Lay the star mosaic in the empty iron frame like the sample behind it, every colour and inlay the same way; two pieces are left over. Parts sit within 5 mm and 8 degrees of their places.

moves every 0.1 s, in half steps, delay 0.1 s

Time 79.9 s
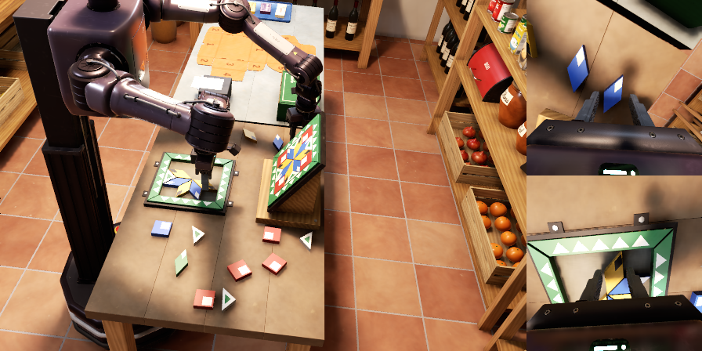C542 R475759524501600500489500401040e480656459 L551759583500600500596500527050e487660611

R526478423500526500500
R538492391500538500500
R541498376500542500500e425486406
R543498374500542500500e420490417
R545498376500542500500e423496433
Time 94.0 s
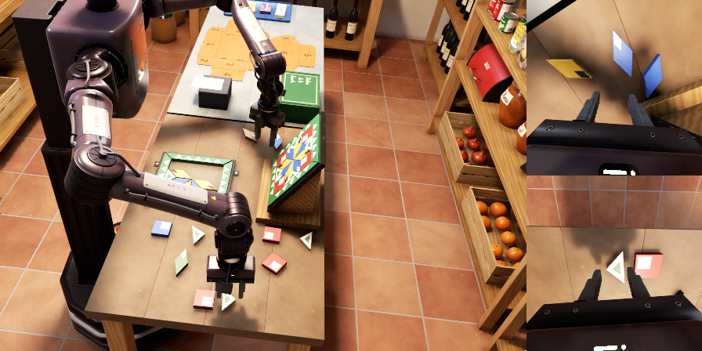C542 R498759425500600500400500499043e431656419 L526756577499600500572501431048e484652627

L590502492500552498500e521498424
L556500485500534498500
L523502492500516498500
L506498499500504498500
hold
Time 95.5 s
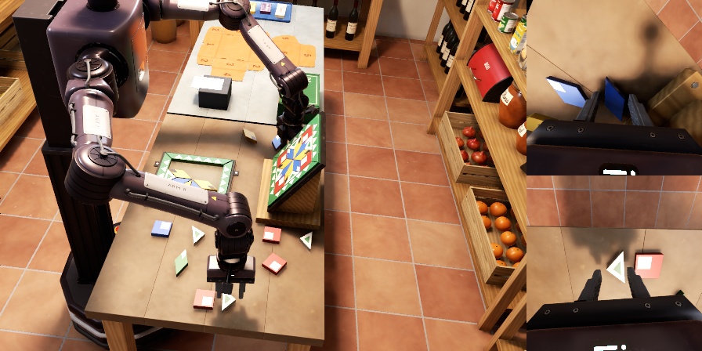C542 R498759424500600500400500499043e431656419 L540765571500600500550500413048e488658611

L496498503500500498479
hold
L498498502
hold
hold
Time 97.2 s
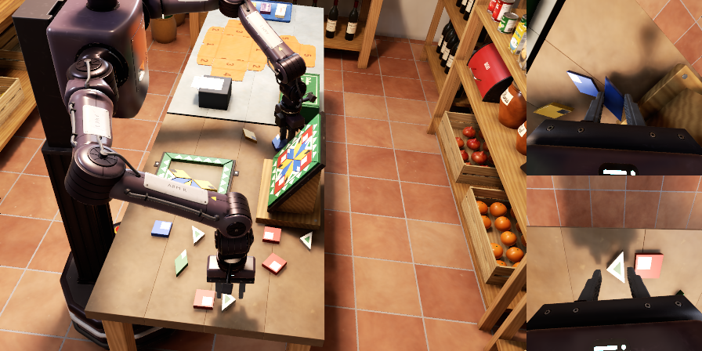C542 R498759424500600500400500499043e431656419 L537754575501600500550500413033e486650619

hold
hold
hold
hold
L499500504
hold
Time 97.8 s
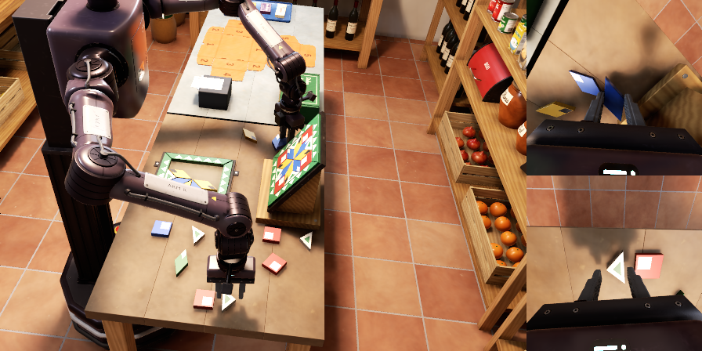C542 R498759424500600500400500499043e431656419 L537754575501600500550500413033e486650619

hold
hold
R496494513502490500507 L488494504498510500500
R496490529504478499500 L479490505494522501500
R494482556508458499500 L463482508488544500500
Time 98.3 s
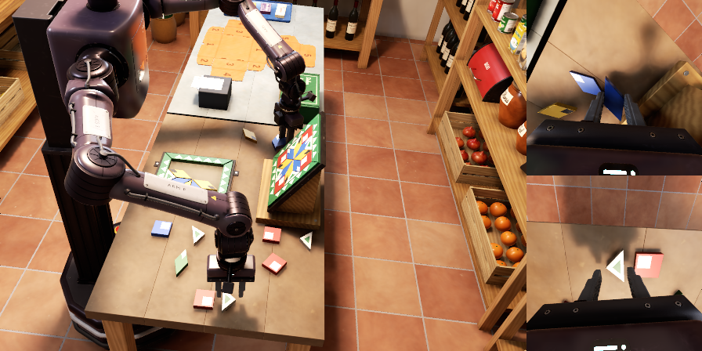C542 R498758427500600502400500491047e431656419 L536753575500600498543498410033e486649621

R492474578512438498500 L449476508485562496500e480468556
R491470586513430494500 L443472509483570495500e476462554
R489472587513430492500 L442472507483570493500
R489474585513432492500 L442472505482570491500
R491474584513432492500 L442472505484570488500e465496564
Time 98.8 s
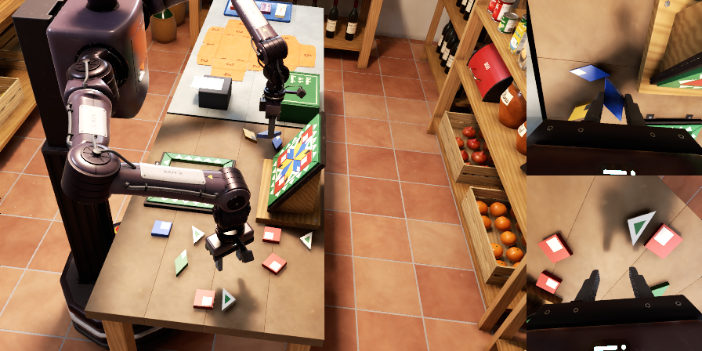C542 R495752449501599514425509434050e429655419 L521747577501599483480483403033e478640638

R493472586514430488500 L442472507484570486500e463498560
R491472586514430486500 L443474509483570484500e457500563
R491472586514432484500 L442472507483570480500e455506560
R491472584514434484500 L442472507482568478500
R491472584513434482500 L442472507482568476500e448510555
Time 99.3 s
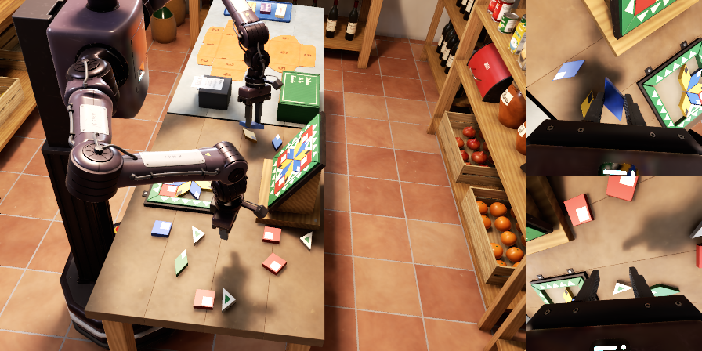C542 R494744473500596526483526405050e432654419 L506739578501594467423480440033e465640656

R491474586513432480500 L442474507484568474500e445518553
R491474586513434478500 L442474507484566472500
R491472586514434475500 L446474506484562472500e442522543
R491472584514434474500e528488510 L458480504488546478500e455522533
R493472582514436472500 L472490504492528487500
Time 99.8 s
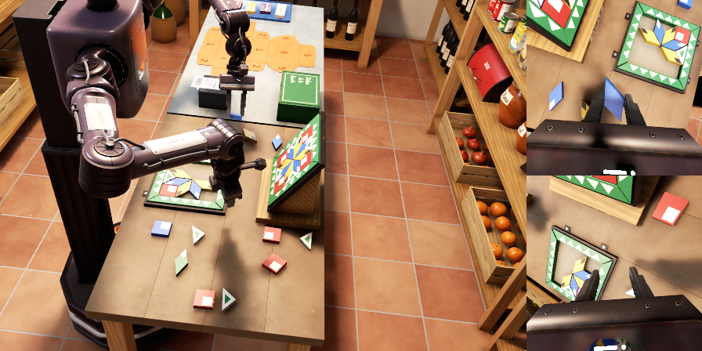C542 R492737496501592538549533419050e438652421 L492733580501589454400498494033e449645669

R493474582514438472500 L488496502497514494500
R492476580514440472500 L496498499
R493480560511456478500
R494488537508472485500 L498498498498500500500
R495494523511484490500 L497498492492500499500
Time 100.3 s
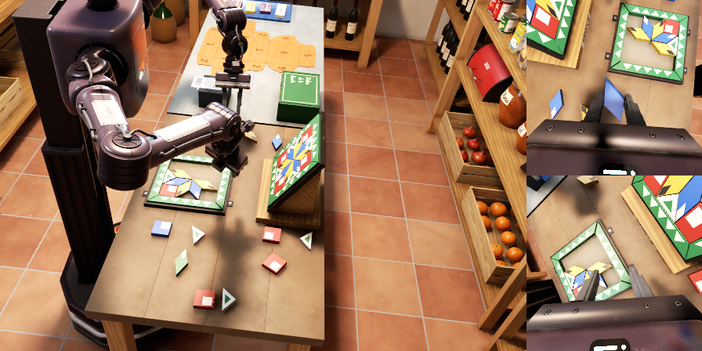C542 R490732514500588548586524455050e445651424 L490732580500588452400500500033e448645670

R497496521521490493500 L497500482482500499500
R499498531537486490500 L496500464464500500500
R498500541552480484500 L498498448445500500500
R499500547559480479500 L499498441439500499500
R499498549561484476500 L499498441439500499500
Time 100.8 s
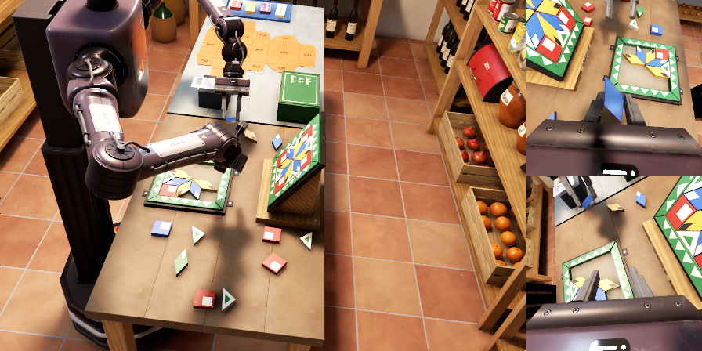C542 R490732524500564577594525478050e438657421 L490732569500564423400500501033e443654673

R499498547561486474500e511532506 L499498443439500499500
R499500547560488472500e529540516 L499500443439500499500
R499500549562490472500e540556524 L499500441437498500500
R499500545559494473500e541568532 L499498443439498501500
R497498533543498479500 L498498458456500501500
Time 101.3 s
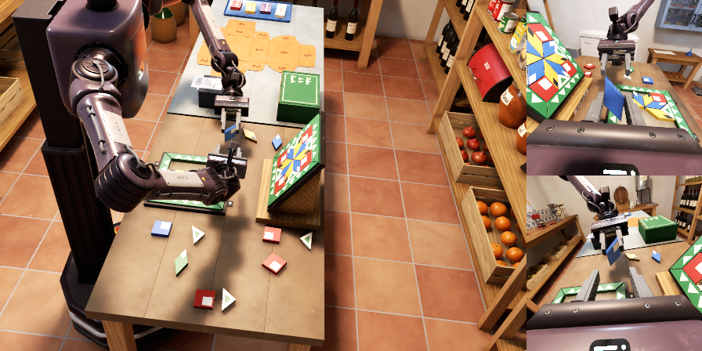C542 R491732537500513599600506499050e445670426 L491732553500513401400500500033e451670667

R495498521528500486500 L494498473473500498500
L494498487486500498500
hold
hold
hold
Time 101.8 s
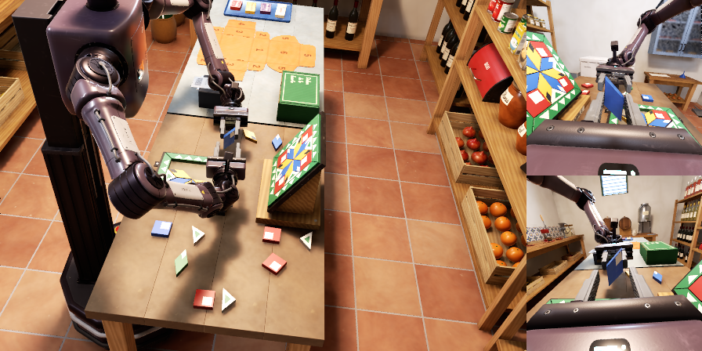C542 R490732539501500600600500499050e447675428 L490732550500500400400500500033e453676664

hold
hold
L498498498
L500498498
hold
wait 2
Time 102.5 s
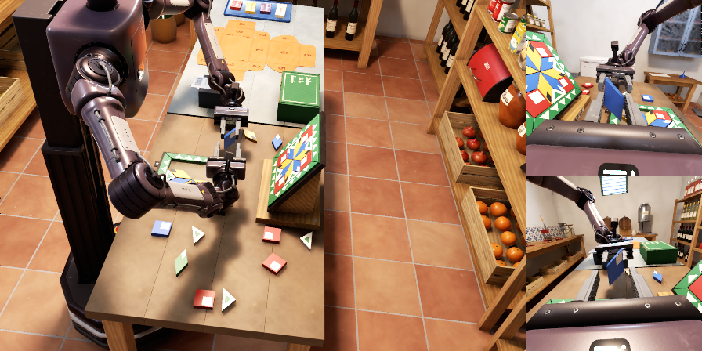C542 R490732539501500600600500499050e447675428 L491732549500500400400500500033e453677664

R499508520502500500500
R502516538
R500512540
R499502531
R499498518
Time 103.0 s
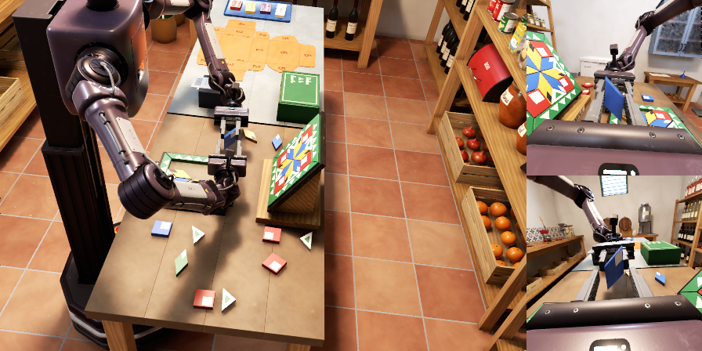C542 R491734547501499600600500499050e451679432 L491732549500500400400500500033e453677664

R497498509500500500477
hold
hold
hold
hold
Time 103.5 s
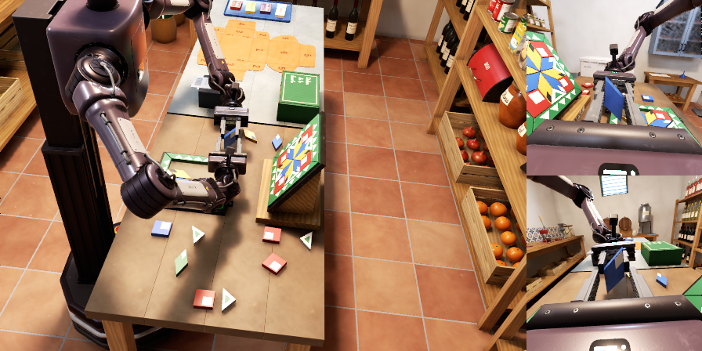C542 R491734548501499600600500499040e452680433 L491732549500500400400500500033e453677664

hold
hold
hold
L498498500500500500517
hold
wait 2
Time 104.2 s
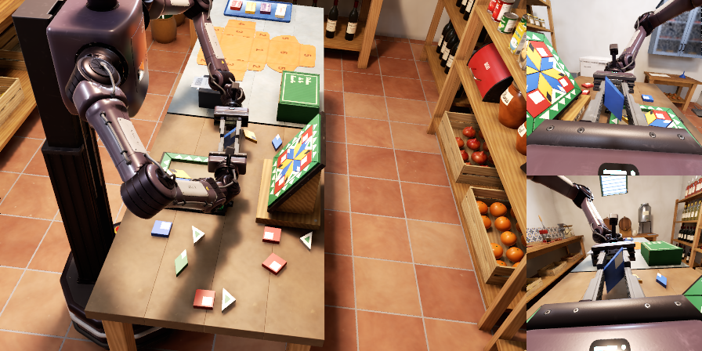C542 R491734548501499600600500499033e452680433 L490732549499500400400500501050e453676664

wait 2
L498498502
R498498490 L498498514
R497498482 L498500527502500500500
L497500531510500500500
R498498498 L497498533522500501500
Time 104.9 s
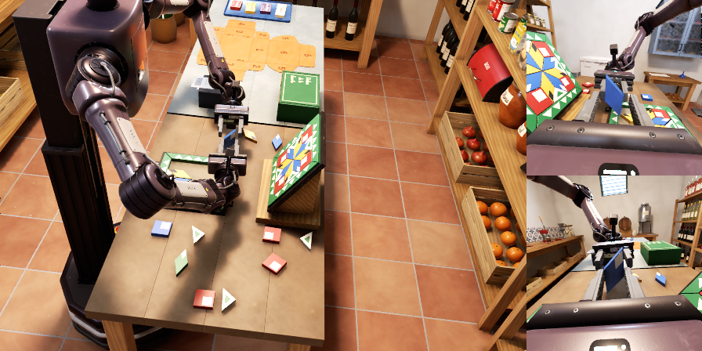C542 R491734546501499600600500499033e450679432 L491732553500501400400500500050e451674666

L500498553544500499500
R498500498498500500500 L500498575565500500500
R497502496490500500500 L495498586573500501500
R497506492478500499500 L493498588573502501500
R498514488456500501500 L495500588573502501500
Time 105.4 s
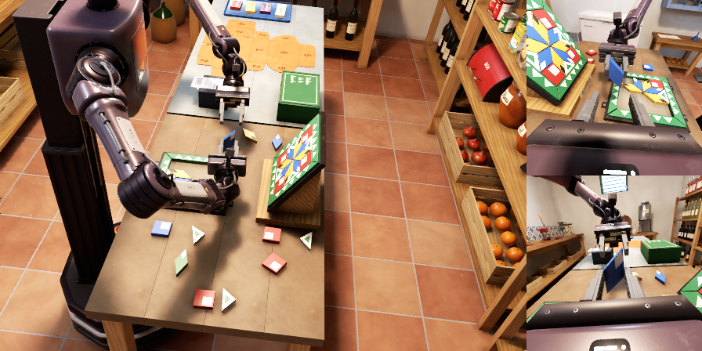C542 R491734545501505600600500499033e450675430 L490732571500550413400500500050e438655675

R499520482437500500500 L498500589575502500500
R497524478427500501500 L498500589575500500500
R495524479425500501500e528438508 L498498589575500500500
R495524479425498501500e549442527 L498498589577502500500
R497526478427498501500e568446546 L501498583573502499500
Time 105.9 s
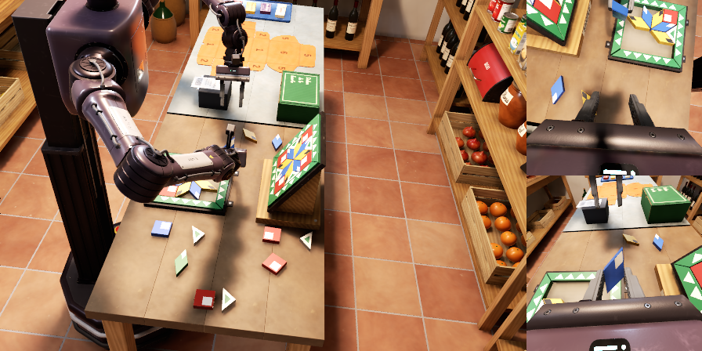C542 R490740540501561579600500499033e455658430 L490732595499593464400499500050e444645672

R499526478427500501500e584446572 L500498563555500500500e560456458
R499524478425500499500 L498498541535500501500e541468467
R495522481425500499500 L499496520518500499500e524486484
R495522481429500501500 Le513498492
R496514488447500500500 L496500501
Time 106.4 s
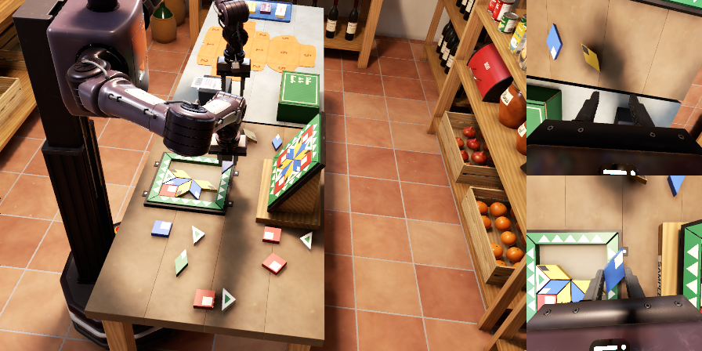C542 R490747534500598522600500499033e479645458 L490731608500600500400500500050e452639666

R497508492468500501500
R495504495486500500500
R495502497496500501500
hold
hold
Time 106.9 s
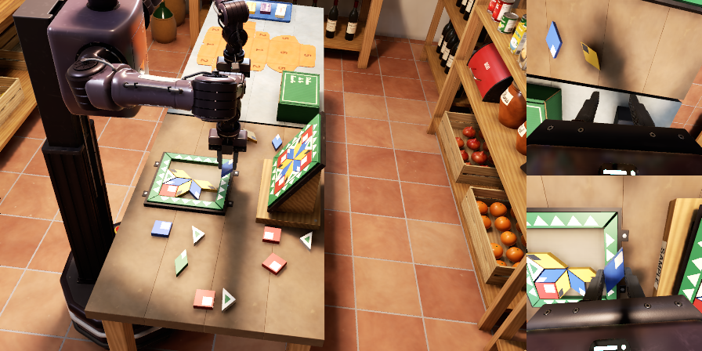C542 R490749533500600500600500499033e483643469 L490732608500600500400500500050e453639666

hold
hold
R496500499
R495500497
hold
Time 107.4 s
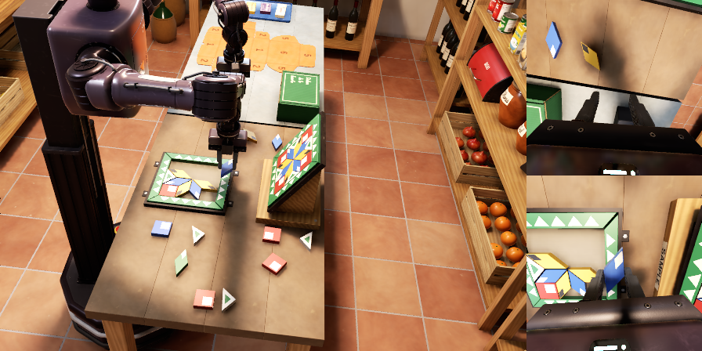C542 R490749533500600500600500499033e483643468 L490732608500600500400500500050e452639666

hold
hold
R492502499500512500500 L503508493500490500500
R482508503500528500500 L512522488500476500500
R466516505500552500500 L527540478500454500500
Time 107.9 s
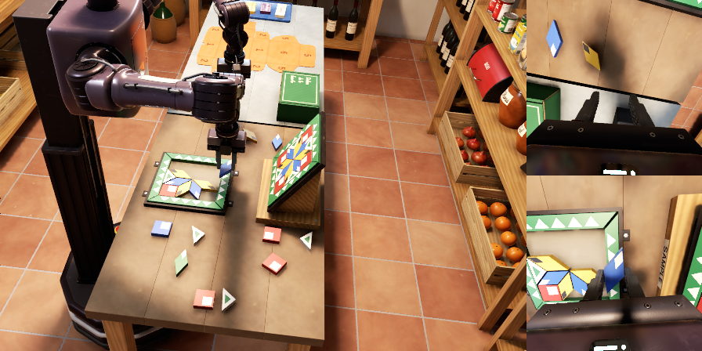C542 R488750533500600500599500489033e483645468 L491734607500600500400500492050e455639665

R452522505500574500500 L539556468500436500500
R446522506500584500500 L543566465500430500500
R448518506500582500500 L543566465502428498500
R460516504500562500500 L543566465502426498500e551534454
R474516502500538500500 L539562466500430498500e545536452
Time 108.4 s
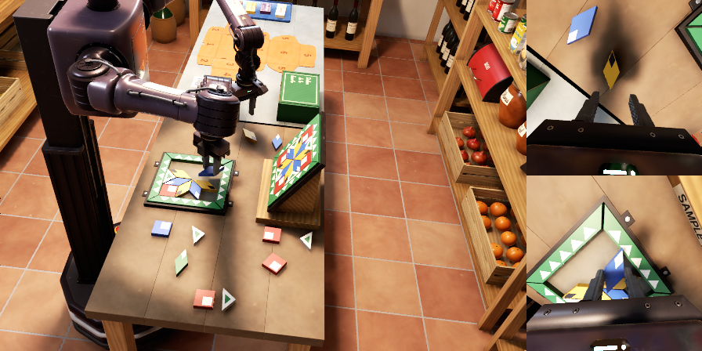C542 R476756535500600500570500429033e484655469 L503752598499600500426500433050e469648653

R488510502500518500500 L531546475500448498500
R496502501500506500500 L518526485500468498500
L507510493500486498500
hold
L498498498500500500500
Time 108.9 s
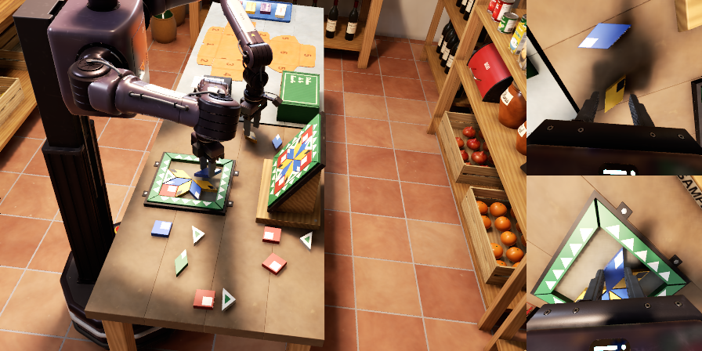C542 R474757536500600500564500423033e484657470 L508759594500600500448500415050e474653648

R498500498
hold
R497504496
R497508496
R497512496
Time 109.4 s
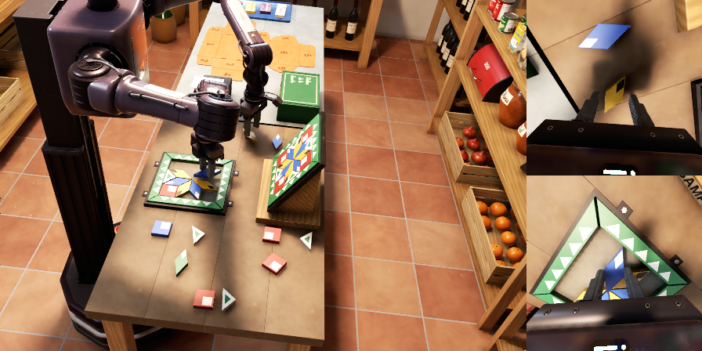C542 R474759535500600500564500423033e484657470 L508759594500600500448500415050e474653648

R498512498
R498512498
R497510496500500500510
R498506498500500500507
hold
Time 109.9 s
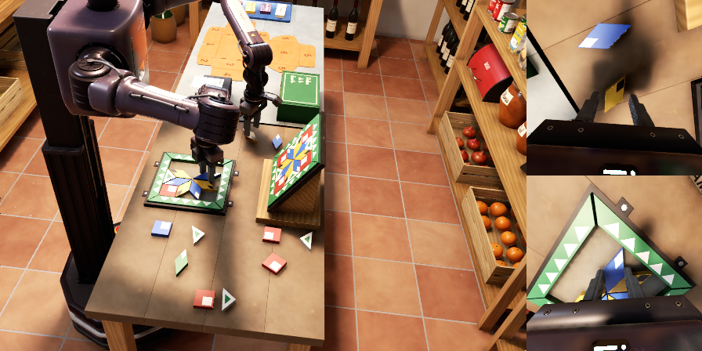C542 R474762535500600500564500423033e484659470 L508759594500600500448500415050e474653648

hold
R498498498
hold
R498498498
R498486498
R499474496500500500525
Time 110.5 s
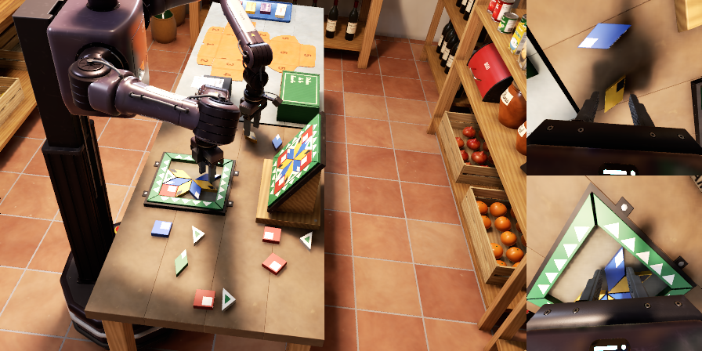C542 R474761535500600500564500423040e484658470 L508759594500600500448500415050e474653648

R508472485e497474482
R521476464500498498500
R542486431500494500500
R562496403500492500500 L498498498
R570498392500492500500
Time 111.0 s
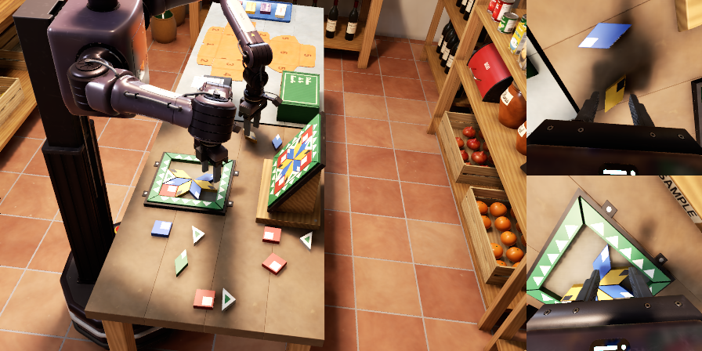C542 R482756524500600500566500425063e478652456 L508759594500600500448500415050e474653648

R570500388500490500500
R570500390500490500500e454480438
R568498392500490500500
R571498394500490498500
R570500392500490498500e466514465
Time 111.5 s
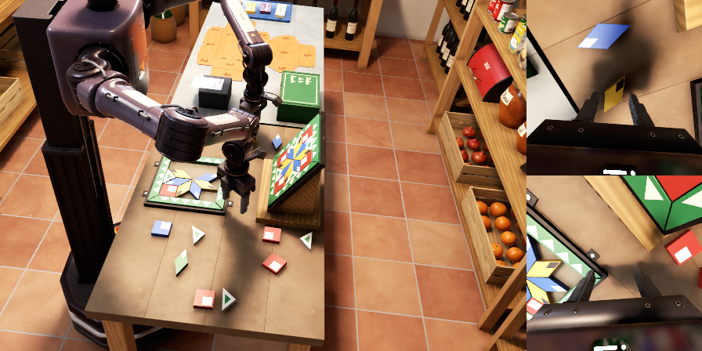C542 R501756494500600501572501431065e465648439 L508759594500600500448500415050e474653648

R570498390500492500500
R568498390498492500500
R571500394498490498500
R566506401500490498500
R549512424500492500500
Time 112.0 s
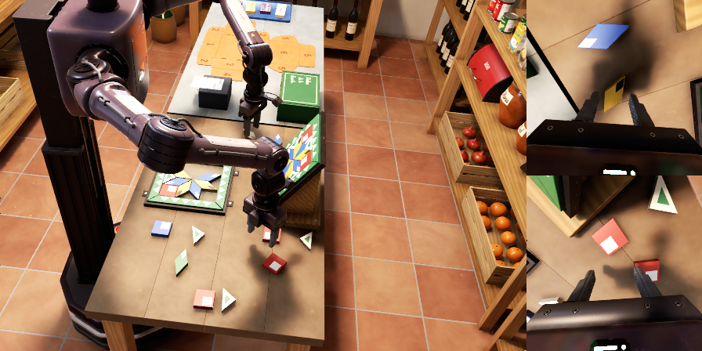C542 R521756464500600501578500437065e462650436 L508759594500600500448500415050e474653648

R529514453
R513508480498498498500
hold
hold
hold
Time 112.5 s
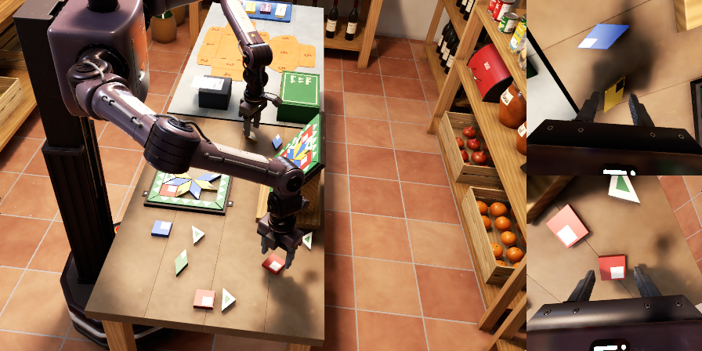C542 R527759454500600500580500440065e464652437 L508759594500600500448500415050e474653648

hold
R498498502
hold
hold
R494512503
R494526503
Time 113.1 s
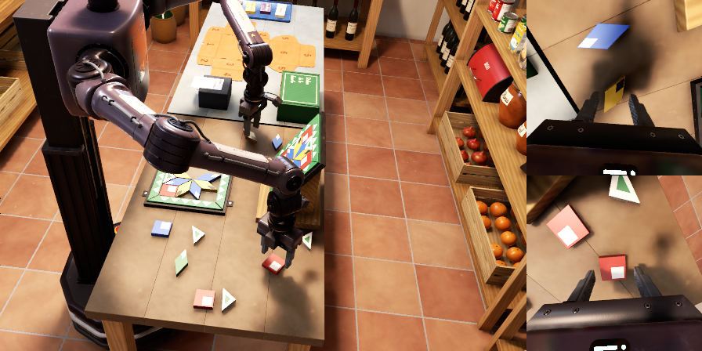C542 R527760455500600500580500440065e464652437 L508759594500600500448500415050e474653648

R496526503
R498518502500500500477
hold
hold
hold
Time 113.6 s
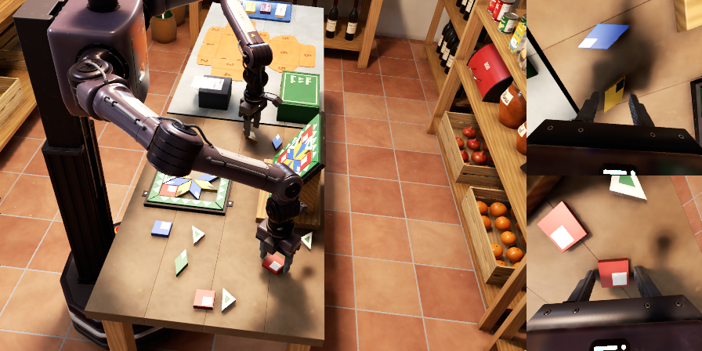C542 R527765455500600500580500440065e465654438 L508759594500600500448500415050e474653648

hold
hold
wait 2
R498496500500500500494
R498484500
R496468503500502500500
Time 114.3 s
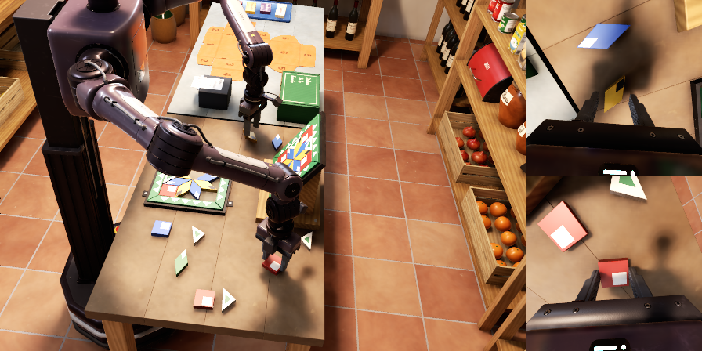C542 R527764455500600500580500440048e465654438 L508759594500600500448500415050e474653648

R488456512500514500500
R479454523500528500500
R462466544500554500500e486490488
R445484563500576500500e486500488
R440492572500586500500
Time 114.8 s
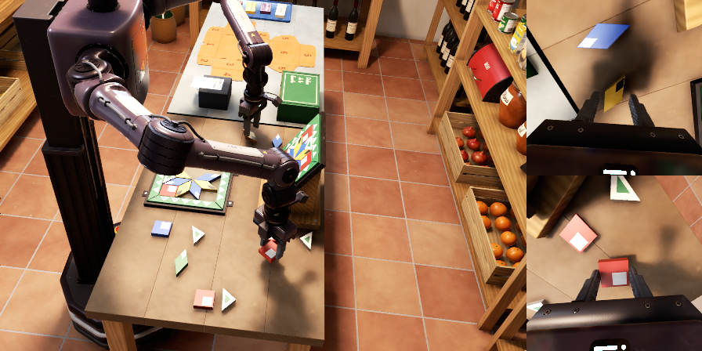C542 R521755462500600500558500418048e460651434 L508759594500600500448500415050e474653648

R438498572500590500500
R438498572500590502500
R438498572502588502500
R440498572500588500500
R440498572500590500500e516508512
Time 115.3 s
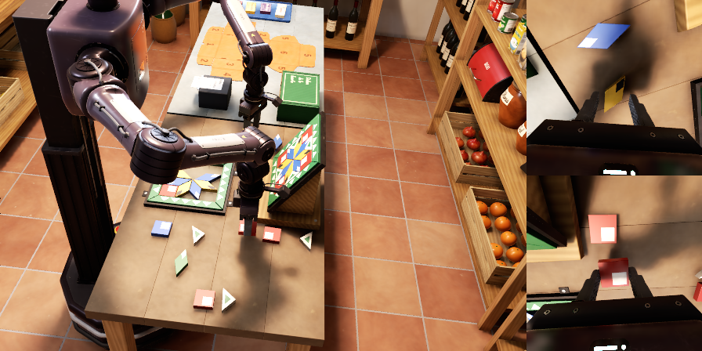C542 R504754482500600500478500402048e458655432 L508759594500600500448500415050e474653648

R439498574500590500500
R438498572500590500500
R438500572500590502500
R440500570500590502500
R440500572500590500500e541508540
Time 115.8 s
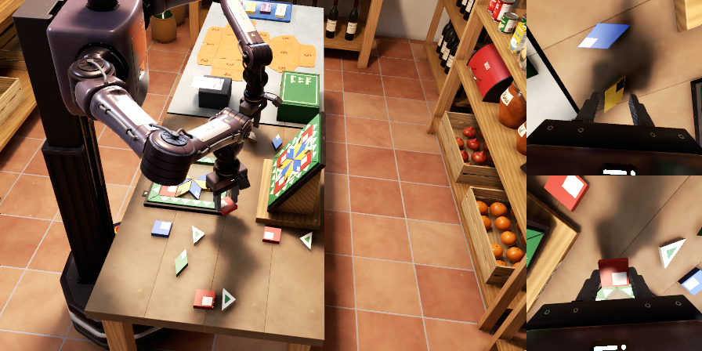C542 R488754502500600500412500452048e465660438 L508759594500600500448500415050e474653648

R442504568500586500500e544502550
R455510551500564500500e534506539
R470514531502540500500
R488510514502520500500
hold
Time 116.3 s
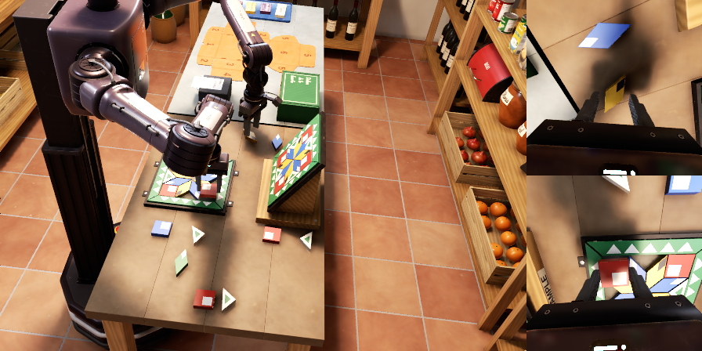C542 R477757515501600500400501508048e472662447 L508759594500600500448500415050e474653648

hold
hold
R498498500
hold
R498498498
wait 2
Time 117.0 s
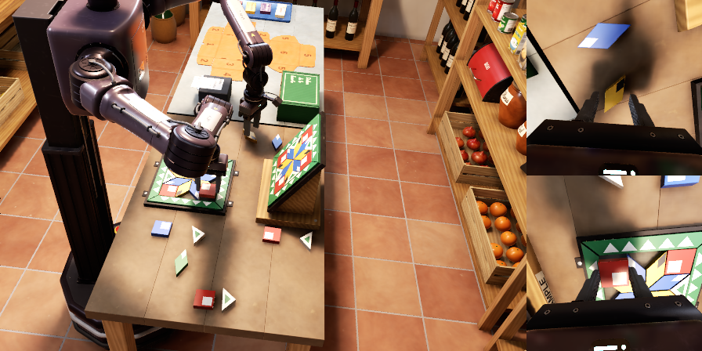C542 R477757515500600501400500509048e472662446 L508759594500600500448500415050e474653648

hold
R500504498498500500500
R499510496
R497514496
R498514498
R498512498
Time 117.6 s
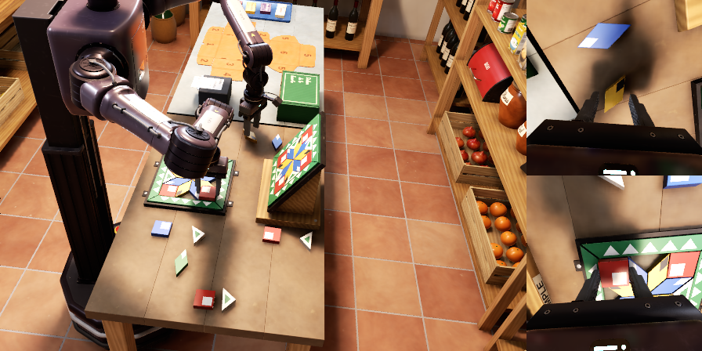C542 R477760515500600500400500509048e472664447 L508759594500600500448500415050e474653648

R498510500500500500510
R498506500500500500507
hold
hold
hold
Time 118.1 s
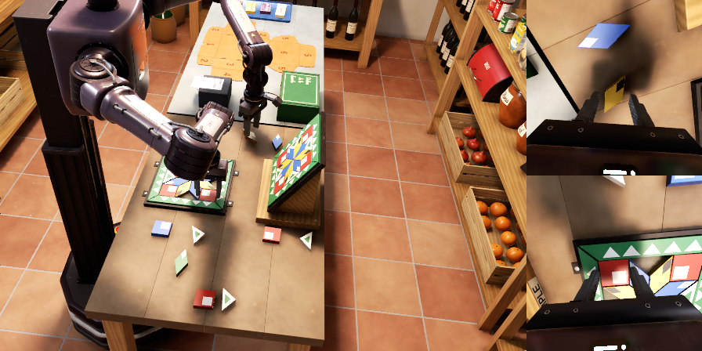C542 R477762515500600500400500509055e472665447 L508759594500600500448500415050e474653648

hold
hold
R500486500
R499474496500500500488
R501472482
R506476461500498500500
